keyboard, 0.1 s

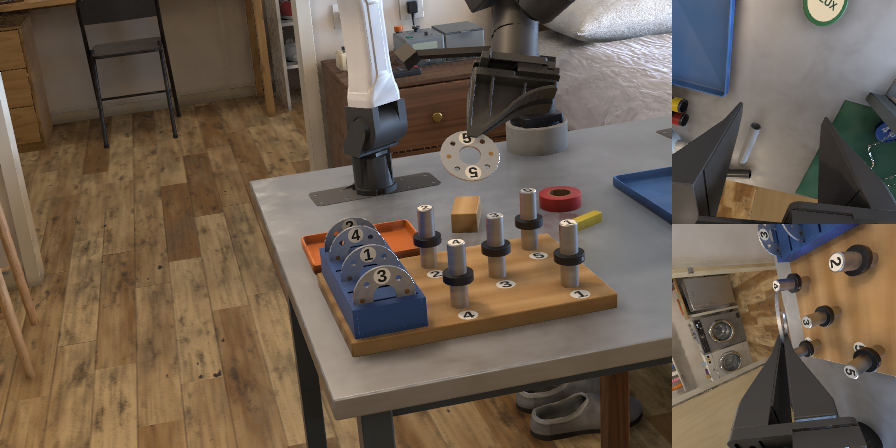R 126 330 1158, -18 61 -77, -10 77 63, 2. L 593 383 1319, -7 100 0, 97 7 24, 75. Camera 509, -4 35 94, 99 10 0

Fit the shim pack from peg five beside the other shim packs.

R> a13 f2 s8 i4 e1 j2 x2
